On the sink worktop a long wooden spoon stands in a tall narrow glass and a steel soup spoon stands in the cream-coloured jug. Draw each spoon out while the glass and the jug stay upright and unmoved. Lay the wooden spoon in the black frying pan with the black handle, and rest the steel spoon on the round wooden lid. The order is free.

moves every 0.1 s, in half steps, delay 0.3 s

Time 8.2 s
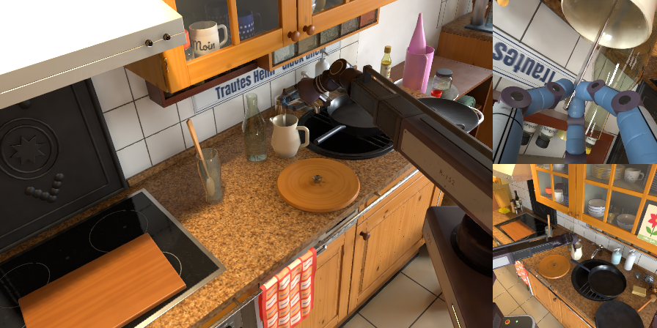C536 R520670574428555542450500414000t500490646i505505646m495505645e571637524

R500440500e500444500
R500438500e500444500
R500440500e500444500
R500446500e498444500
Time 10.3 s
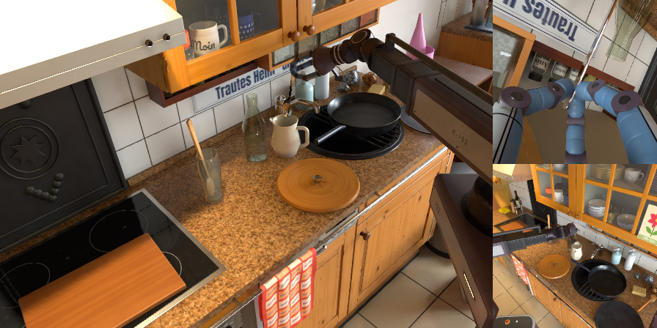C536 R529641569422543545445488417000t500490646i505505646m495505645e582614517

R545518465442522519500
R548522458438524517500
R550526456438526515500
R550528454435526514500
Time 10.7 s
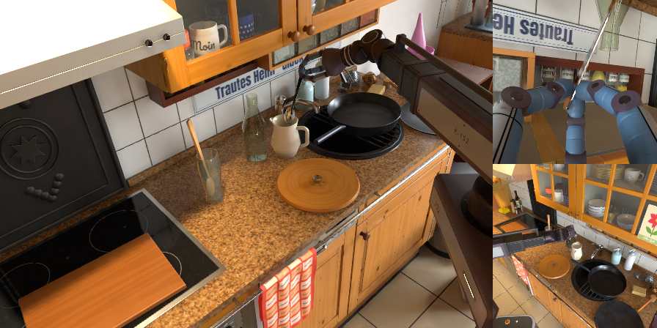C536 R536642564421545542440459432000t500490646i505505646m495505645e588614514

R549528450435526512500
R549530448435526510500
R551530446436528507500
R550528442436528505500
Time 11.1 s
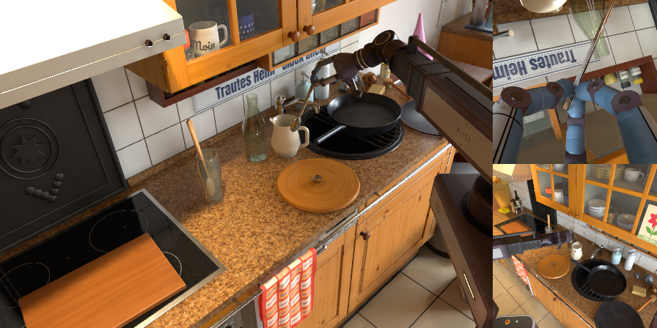C536 R545646556423553535437432462000t500490646i505504646m495505645e595614510

R550528440436528503500
R549526436434528502500
R549526434435530499500
R547524432435530499500
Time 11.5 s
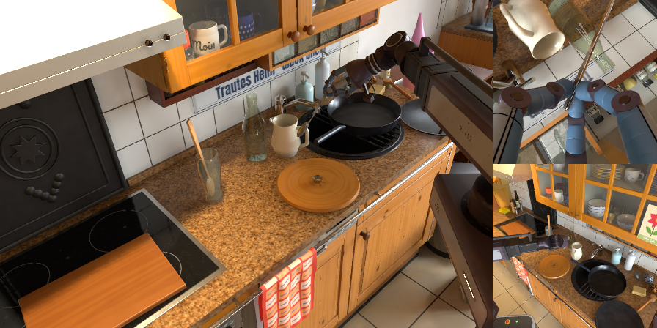C536 R554652546425561526437422502000t500490646i505504646m495505645e601614506

R545520433439528497500
R541516437443526496500
R535512446453522497500
R526510456461518496500
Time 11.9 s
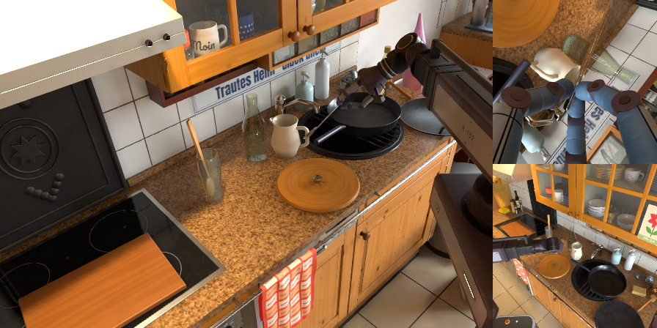C536 R562656534428569513441431542000t500490646i505504646m495505645e607614502

R519506467473512496500
R513504478481508497500
hold
hold
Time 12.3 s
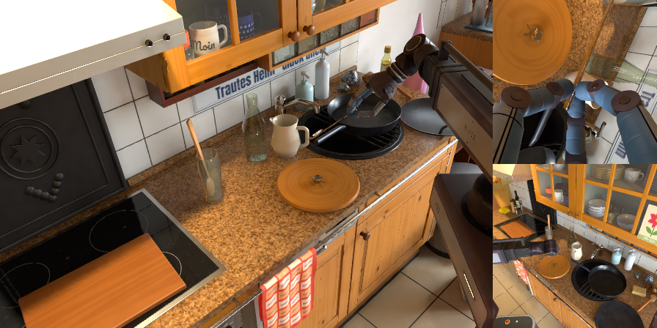C536 R568658525431572503447447566000t500490646i505504646m495505645e611614498

hold
hold
R500502500
R500508500e500510502
R500520500e500520502
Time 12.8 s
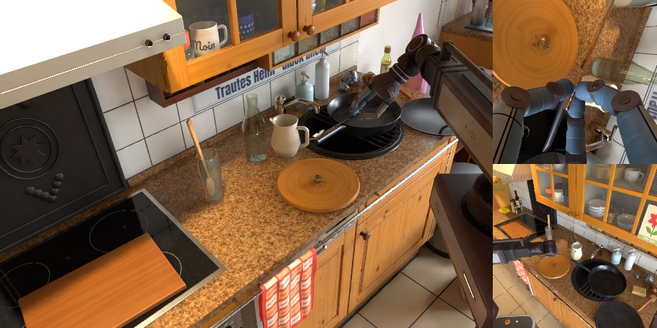C536 R569659523432573500448451571000t500490646i505504646m495505645e611614498

R500532500e502534502
R500544500e500544502
R500556500e498550500
R500566500e494554501
R500566500e496556501
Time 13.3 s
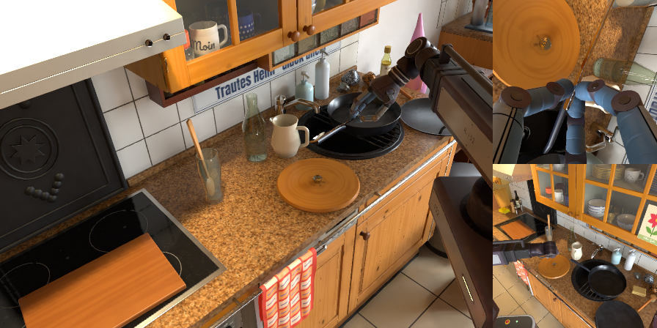C536 R569662523432573500448452571000t500490646i505504646m495505645e611617498

R500564500e498556500
R500562500499500504500e500556500
R500564500e498556500
R500562500e500556500
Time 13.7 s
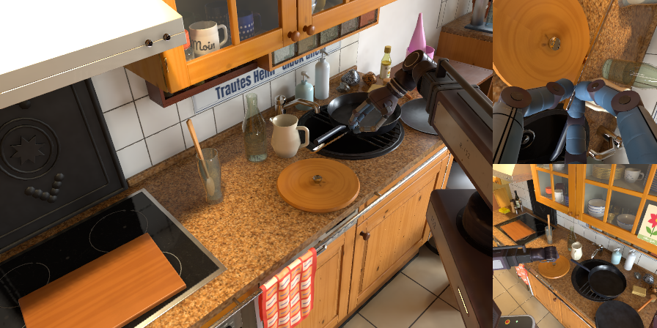C536 R569672523433574500448452571000t500490646i505504646m495505645e611626498

R500562500e500556500
R500560500e500556500
R500564500e500556498
R500562500e500556498
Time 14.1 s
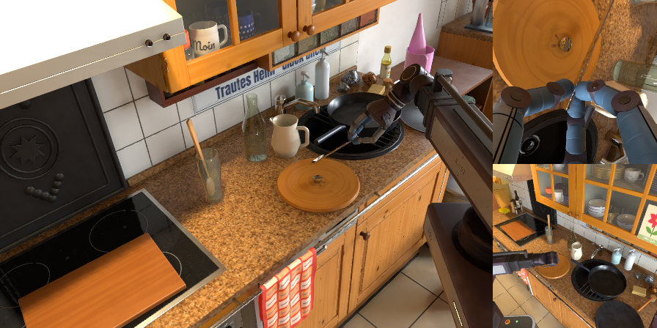C536 R569682523433574500447453571000t500490646i505504646m495505645e611636498

R500562500e500556498
R500562500e500556498
R500562500e500556498
R500562500e500556498
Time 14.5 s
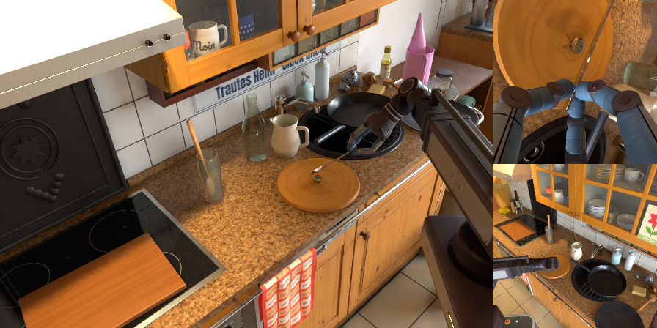C536 R569692523433574500448453571000t500490646i505504646m495505645e611646498

R500562500e500556498
R500562500e500556498
R500560500e502556498
R500552500e504556499
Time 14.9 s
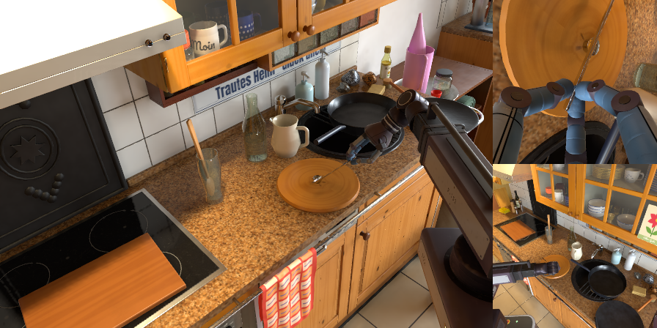C536 R569702523433574500448453571000t500490646i505504646m495505645e611656498

R500540500e506546499
R500526500e504530499
hold
hold
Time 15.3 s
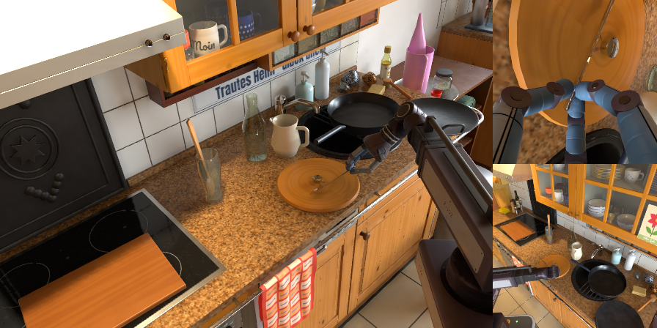C536 R569711523432574500448452571000t500490646i505504646m495505645e611666498

hold
Rt500525483i472482473m528482474
Rt500512494i486491490m514491491
Rt500499500i500500501m500500501
Ri501501500m499500500
Rt500499499i501501499m499501499
R498500500t500499499i501501499m499501499
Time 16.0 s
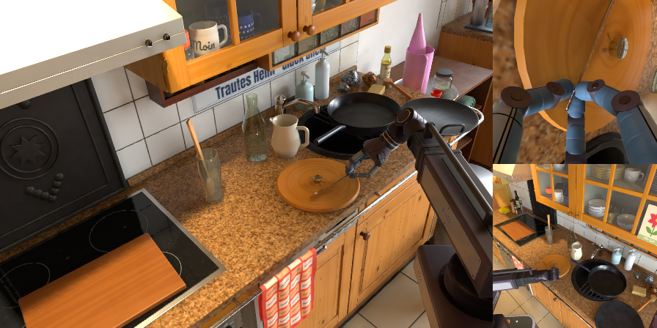C536 R569715523432573500448452571000t500490646i505505646m495505645e611670498

Rt500497499i502501499m497501499
R498500500502500502500t500490500i510505500m491504501
Rt500485500i515507500m486507501
R498498500m487506501
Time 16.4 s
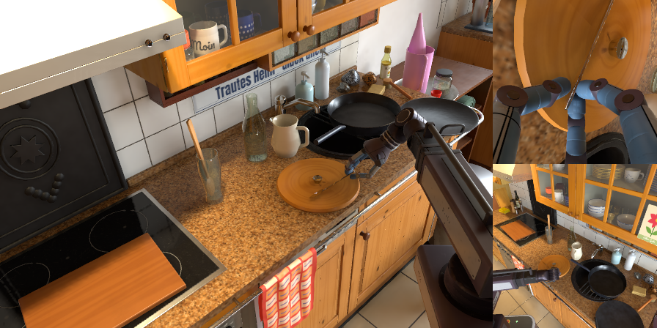C536 R569715523432573500449452571006t500487646i507506646m493506645e611670498

R494496501500502502500t500495501
R486492504503502504500
R469484511507504509500t500501500i502501500
R448474520513508516500m499500500
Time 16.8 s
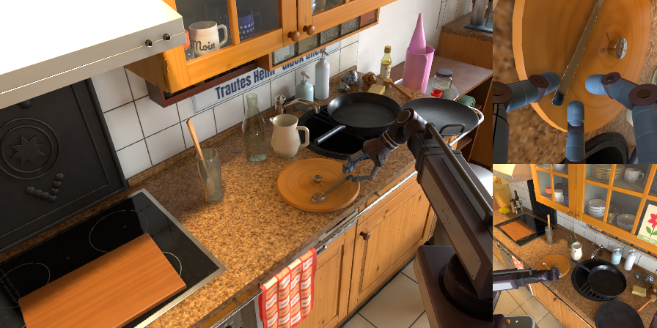C536 R569715523431572501449451570032t500473646i519512646m481512646e611670498

R426462533520514523500
R407456544528520524500
R391458559539524518500
R383464568550528507500
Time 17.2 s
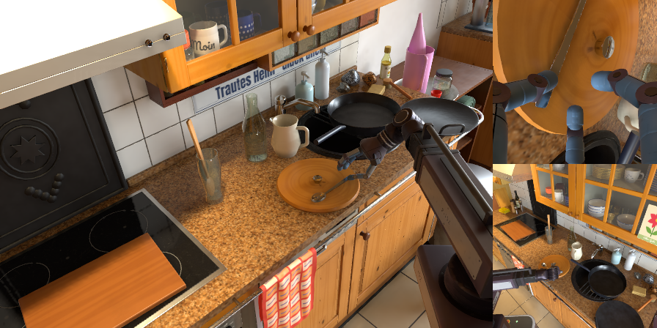C536 R564712525428569505453446570037t500473646i523514646m477513646e609670497

R387480569557526490500
R400494559559522473500
R414506545557512459500
R426510531553506450500
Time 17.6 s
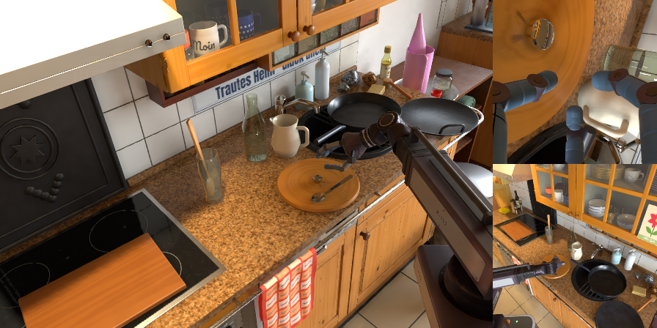C536 R546705535423558527468428562038t500473646i523514646m477513646e597670493

R432510520551498446500
R437506511548494442500
R438502503544490443500
R439498499542488443500
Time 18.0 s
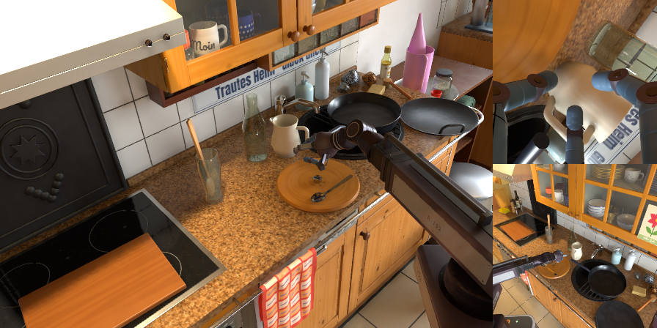C536 R531706544439558553456419539038t500473646i523514646m477513646e577670488

R438494493540488444500
R440490491538488442500
R442486488538490442500
R443480486536492442500
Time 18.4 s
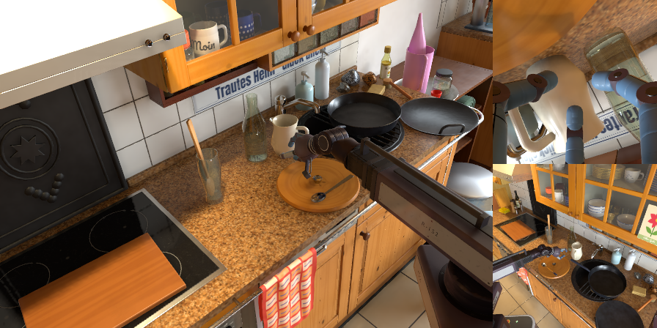C536 R520706546456560567429431514038t500473646i523514646m477513646e560670483

R445470484538496442500
R445458482540500444500
R444444478543506447500
R444430474545510449500
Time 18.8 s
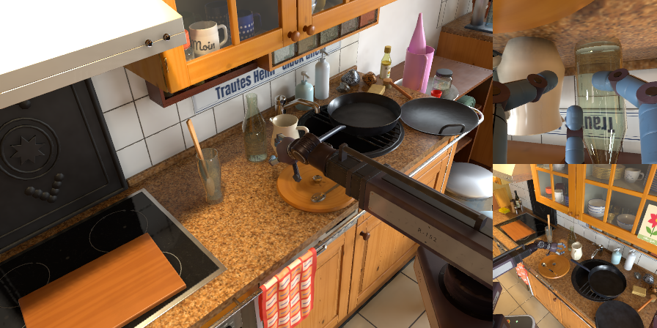C536 R510704544471556578409459496038t500473646i523514646m477513646e544670477

R442412466552516452500
R439396456556520457500
R433384445558524465500
R430380436559524473500
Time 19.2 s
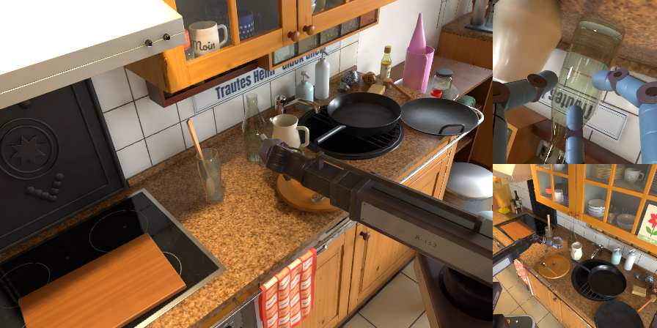C536 R501696541490542590401492492038t500473646i523514646m477513646e527670469

R424384424556526482500
R417392417553524488500
R406408411546524495500
R396426410538522500500
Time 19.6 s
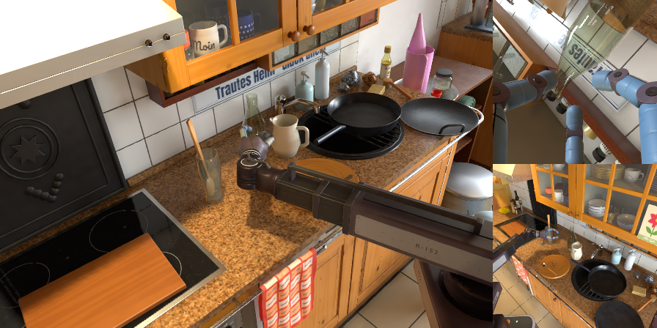C536 R491676532508511599401516506038t500473646i523514646m477513646e507670458

R380456415525520504500
R370482424511516506500
R366510443497512507500
R375528460486510504500
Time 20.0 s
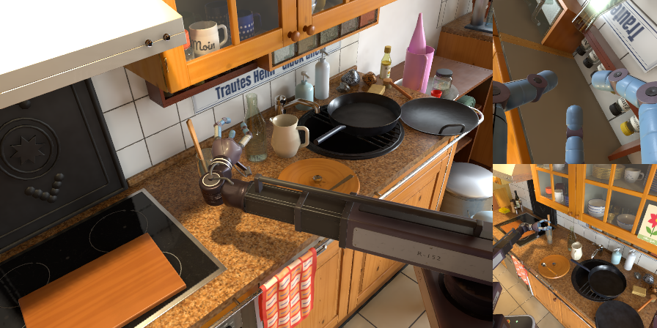C536 R475659517522483596404516525038t500473646i523514646m477513646e485670448

R394538477482506503500
R415538488480504503500
R441532495484502502500
R463522497488500502500
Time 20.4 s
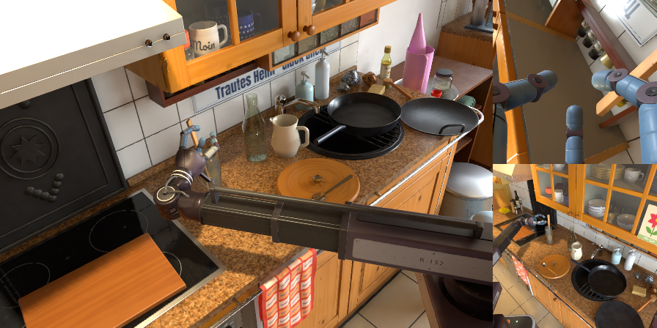C536 R453659506530482594406512533038t500473646i523514646m477513646e459670441

R482512499
hold
hold
hold
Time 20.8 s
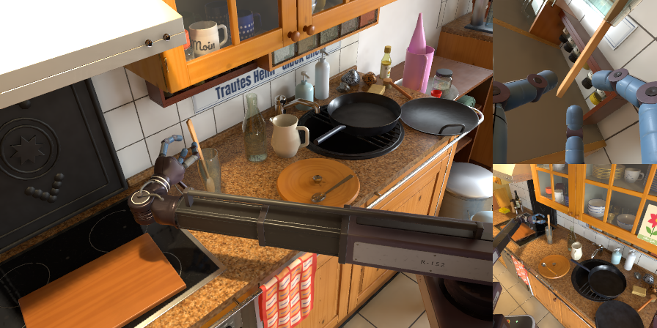C536 R441665504532492594407514533038t500473646i523514646m477513646e445670439

R501500506
R504500514
R508500525
R511500535
R514500540
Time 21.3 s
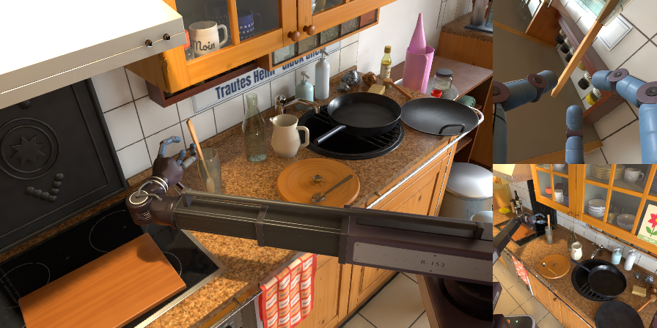C536 R440665504532493594407514533038t500473646i523514646m477513646e445670439

R514500542
R514500538
R513500532
R509500523
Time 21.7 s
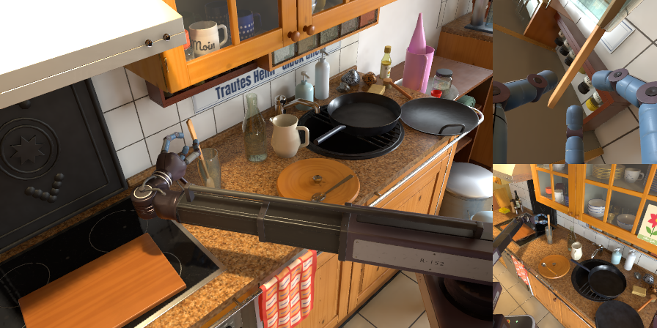C536 R442665510532493594407514533038t500473646i523514646m477513646e446670444

R504500516
hold
R501500504
hold
